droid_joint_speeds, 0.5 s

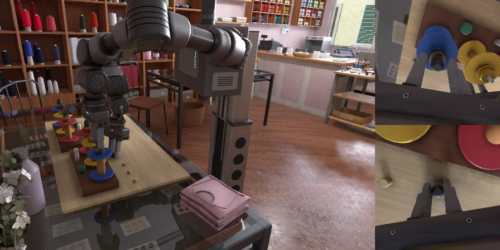R joints 87 -7 -121 88 -53 -13 -32, 477 47 30, 17 12 -98, 60 -80 0, 20. L joints 105 27 -119 98 -66 11 -4, 543 228 175, 0 0 -100, 27 -96 0, 35. Torso joints 759. Base. Camera 580 1060 548, -37 -86 -36, -92 38 4

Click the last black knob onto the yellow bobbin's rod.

[0.31, 0.00, 0.23, 0.10, -0.21, 0.25, 0.10, 0.99, 0.25, 0.20, 0.04, 0.13, -0.17, 0.17, -0.10, 0.32, 0.000, 0.000, 0.000, 0.000]
